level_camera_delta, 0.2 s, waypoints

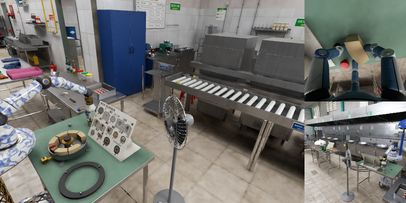R -509 822 1305, 0 100 0, -5 0 100, 46, tips 0 -31 146, 28 16 146, -26 15 146. Base. Camera 880, 1 44 90, 100 -3 0

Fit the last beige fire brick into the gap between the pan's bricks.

R500500500500500500482t500509497i488493496m512494496 B500500500
